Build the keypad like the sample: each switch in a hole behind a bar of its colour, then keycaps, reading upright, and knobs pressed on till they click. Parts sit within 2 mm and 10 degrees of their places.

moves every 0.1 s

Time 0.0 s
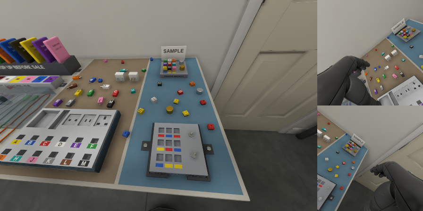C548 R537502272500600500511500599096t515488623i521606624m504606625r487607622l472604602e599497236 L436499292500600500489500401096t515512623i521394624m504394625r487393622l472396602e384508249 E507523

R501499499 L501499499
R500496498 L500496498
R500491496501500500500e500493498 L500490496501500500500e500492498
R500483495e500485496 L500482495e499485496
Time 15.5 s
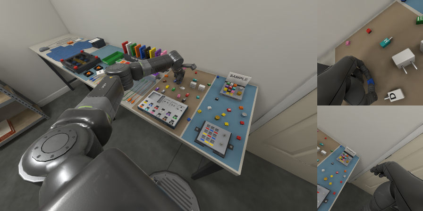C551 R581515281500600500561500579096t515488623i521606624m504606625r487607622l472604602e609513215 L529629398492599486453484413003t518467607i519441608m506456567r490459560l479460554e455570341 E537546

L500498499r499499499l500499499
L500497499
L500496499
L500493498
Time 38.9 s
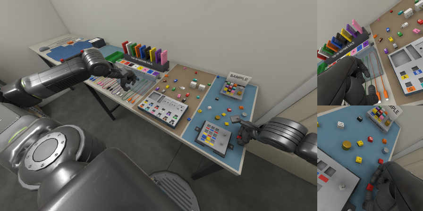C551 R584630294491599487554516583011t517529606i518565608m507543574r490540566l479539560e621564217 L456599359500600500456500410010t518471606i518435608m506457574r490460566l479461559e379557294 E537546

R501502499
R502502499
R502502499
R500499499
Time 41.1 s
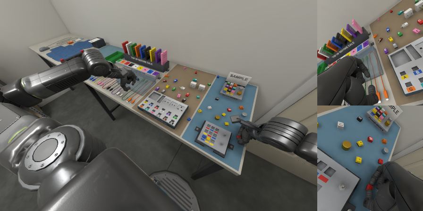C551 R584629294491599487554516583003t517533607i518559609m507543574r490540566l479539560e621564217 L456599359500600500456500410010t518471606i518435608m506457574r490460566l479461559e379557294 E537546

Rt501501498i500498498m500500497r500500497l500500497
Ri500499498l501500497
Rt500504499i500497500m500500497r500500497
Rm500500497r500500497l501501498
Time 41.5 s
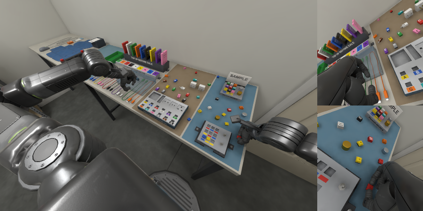C551 R584629294491599487554516583003t518533606i518559608m507543571r490540563l479539557e621564217 L456599359500600500456500410010t518471606i518435608m506457574r490460566l479461559e379557294 E537546

Ri501496499m500500497l500500498
Rm500500497r500501497l500500498
Rm500500497l500500498
hold
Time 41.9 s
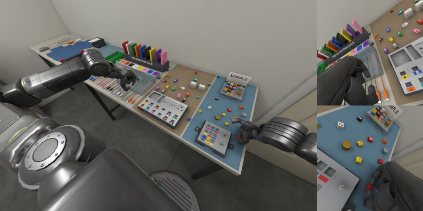C551 R584629294491599487554516583003t518533607i519559608m507543567r490541560l479540554e621564217 L456599359500600500456500410010t518471606i518435608m506457574r490460566l479461559e379557294 E537546

R501499499
R501498499
hold
R500496500
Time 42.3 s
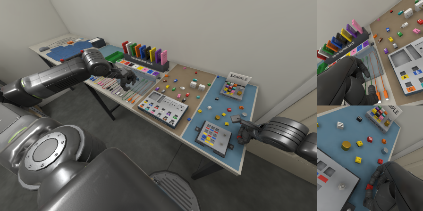C551 R584629294491599487554516582003t518533607i519559608m507543567r490541559l479540554e621564216 L456599359500600500456500410010t518471606i518435608m506457574r490460566l479461559e379557294 E537546

R500492500
R497487500
R488479501500501500500
R474473503
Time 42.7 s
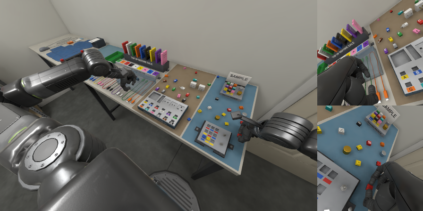C551 R581623295491599487555516582003t518533607i519559608m507543567r490541559l479540554e621562218 L456599359500600500456500410010t518471606i518435608m506457574r490460566l479461559e379557294 E537546

R455476507500502500500e486489536
R442484509500502500500e477492549
R441494509499502500500
R452502507499502500500
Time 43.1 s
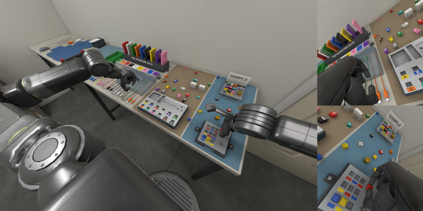C551 R559618299491599487557516581003t518533607i519559608m507543567r490541559l479540554e614559234 L456600359500600500456500410010t518471606i518435608m506457574r490460566l479461559e380557293 E537546

R469509504
R483513502
R494513500
R498510500
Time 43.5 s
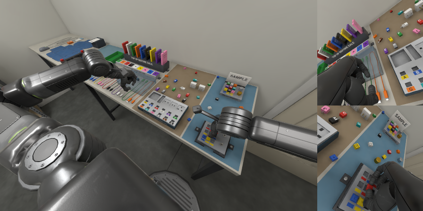C551 R553622300491599486558516580003t518533607i519559608m507543567r490541559l479540554e608563242 L456599359500600500456500410010t518471606i518435608m506457574r490460566l479461559e380557294 E537546

R500505499501501500500
hold
hold
hold
R501500500500501500500
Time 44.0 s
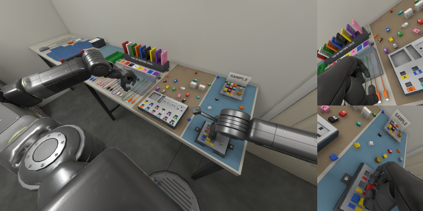C551 R553624300491599487559516580003t518533607i519559608m507543567r490541559l479540554e608564242 L456599359500600500456500410010t518471606i518435608m506457574r490460566l479461559e379557294 E537546

R501500500500502500500
R501501499
R501501499
R501502499
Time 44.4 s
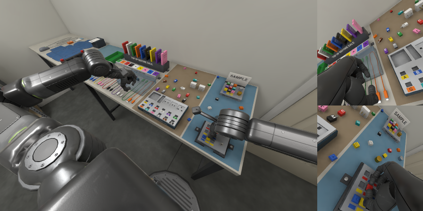C551 R553625300491599487560516578003t518533607i519559608m507543567r490541559l479540554e608564242 L456599359500600500456500410010t518471606i518435608m506457574r490460566l479461559e379557294 E537546

R500502499
R500501499
hold
hold
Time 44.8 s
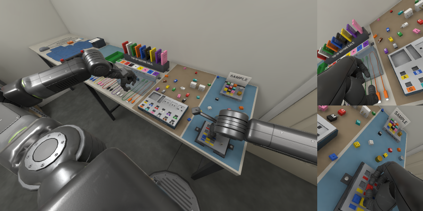C551 R553625300491599487560516578003t518533607i519558608m507543567r490541559l479540554e608565242 L456599359500600500456500410010t518471606i518435608m506457574r490460566l479461559e379557294 E537546

R501500499501501502500t500502499i500497499m500501500
R501499499502501503500t500501500i500499500m500501500
R501499499502500503500t500499500i500501500m500499500
Rt500498500i500502500m500499500
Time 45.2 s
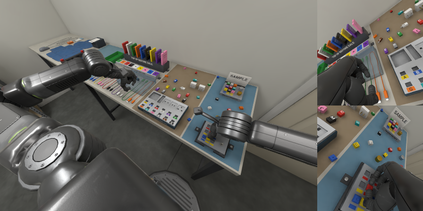C551 R553625300488599489560516578004t518532607i519559609m507543567r490541559l479540554e609565240 L456599359500600500456500410010t518471606i518435608m506457574r490460566l479461559e379557294 E537546

R500498500t500497500i500502500
R500496500t500497500i500503500
R500491499t500497500i499505500m500500503r500500502l500500502
R502487499500502500500t500499499i499504499m500500505l500499503e500490502
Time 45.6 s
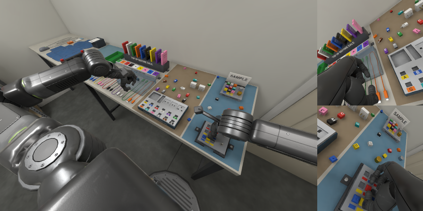C551 R552624300488599489560516579009t518529607i518562609m507543567r490541560l479540554e609565240 L456599359500600500456500410010t518471606i518435608m506457574r490460566l479461559e379557294 E537546

R508485503500510500500m499501506l501498503e498489504
R516486507499520500500m499501505r500500502l501499503e496491507
R524491511499531499500l500500502
R530496514499539499500r500500502
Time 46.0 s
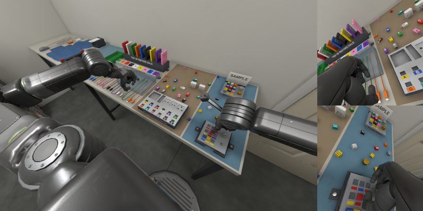C551 R559618303485599493582516555011t518529606i518565608m506544574r490541563l479539558e608561242 L456599359500600500456500410010t518471606i518435608m506457574r490460566l479461559e379557293 E537546

R532501515499542499500r500500502l500500501e489504512
R532505515499542499500l500500501e488495514
R531508514499540499500r500500502e488487515
R528510513499536500500e488489514
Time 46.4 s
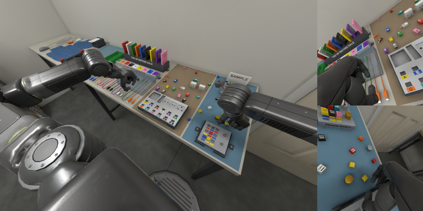C551 R572621309484599500599516503011t518529606i518565608m506544574r490541565l478539559e604560247 L456599359500600500456500410010t518471606i518435608m506457574r490460566l479461559e379557293 E537546

R521511510499528500500r500499501e490499510
R515512506500519500500e492506508
R508514502500510499500
R503513500500504500500
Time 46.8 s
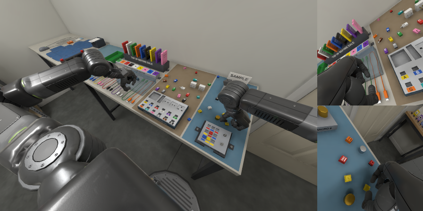C551 R577626312485599503596516479011t518529606i518565608m506544574r491540566l478539559e601561250 L456599359500600500456500410010t518471606i518435608m506457574r490460566l479461559e379557293 E537546

R500511499
R500508499
hold
R500501499
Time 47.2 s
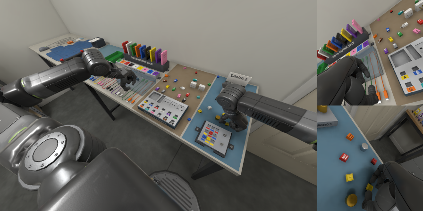C551 R577629312484599503596516479011t518529606i518565608m506544574r491540566l478539559e601563250 L456599359500600500456500410010t518471606i518435608m506457574r490460566l479461559e379557293 E537546

hold
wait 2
Rt500505500i501495500
hold
Ri500495500
